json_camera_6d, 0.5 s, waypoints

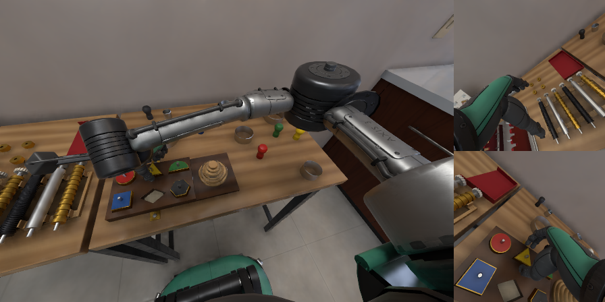R -204 44 408, -6 63 77, -27 -75 60, 47, tips 15 16 124, 24 78 126, 7 78 125, -10 41 63, -22 39 56. L -551 4 175, -5 63 77, 26 76 -60, 96, tips 15 12 123, 21 -106 124, 4 -106 125, -13 -107 122, -28 -104 102. Base. Camera 397, 6 -63 -77
{"right": {"position": [-0.204, 0.044, 0.408], "rotation": [-0.961, 0.175, -0.215, -0.272, -0.753, 0.599], "gripper": 0.047, "thumb": [0.015, 0.016, 0.124], "index": [0.024, 0.078, 0.126], "middle": [0.007, 0.078, 0.125], "ring": [-0.010, 0.041, 0.063], "little": [-0.022, 0.039, 0.056]}, "left": {"position": [-0.551, 0.004, 0.175], "rotation": [0.963, -0.172, 0.207, 0.264, 0.757, -0.598], "gripper": 0.096, "thumb": [0.015, 0.012, 0.123], "index": [0.021, -0.106, 0.124], "middle": [0.004, -0.106, 0.125], "ring": [-0.013, -0.107, 0.122], "little": [-0.028, -0.104, 0.102]}, "base": [0.000, 0.000, 0.000]}

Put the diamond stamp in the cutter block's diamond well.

{"right": {"position": [-0.152, -0.032, 0.423], "rotation": [-0.908, 0.288, -0.302, -0.414, -0.719, 0.558], "gripper": 0.046, "thumb": [0.015, 0.016, 0.124], "index": [0.024, 0.077, 0.126], "middle": [0.007, 0.078, 0.125], "ring": [-0.010, 0.040, 0.066], "little": [-0.021, 0.039, 0.060]}, "left": {"position": [-0.551, 0.004, 0.175], "rotation": [0.963, -0.172, 0.207, 0.264, 0.757, -0.598], "gripper": 0.096, "thumb": [0.015, 0.012, 0.123], "index": [0.021, -0.106, 0.124], "middle": [0.004, -0.106, 0.125], "ring": [-0.013, -0.107, 0.122], "little": [-0.028, -0.104, 0.102]}, "base": [0.000, 0.000, 0.000]}
